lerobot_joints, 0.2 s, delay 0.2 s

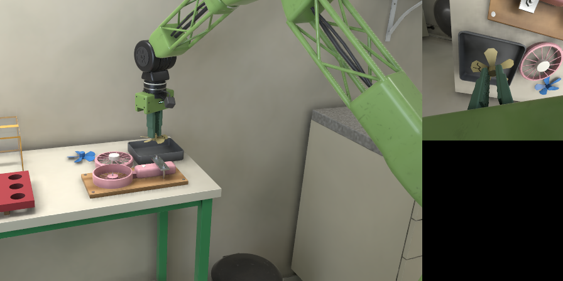R joints 5 44 85 0 52 -5, 957 -72 882, 0 0 -100, 0 100 0, 14. Torso joints 522. Camera 47 851 1369, 57 -75 -35, -78 -62 5
{"j1.pos": 4.6, "j2.pos": 43.5, "j3.pos": 84.5, "j4.pos": 0.2, "j5.pos": 52.0, "j6.pos": -4.7, "grip.pos": 14, "t1.pos": 522.5}

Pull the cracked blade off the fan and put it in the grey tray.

{"j1.pos": 5.2, "j2.pos": 44.2, "j3.pos": 84.6, "j4.pos": -0.1, "j5.pos": 51.2, "j6.pos": -5.1, "grip.pos": 0, "t1.pos": 522.5}
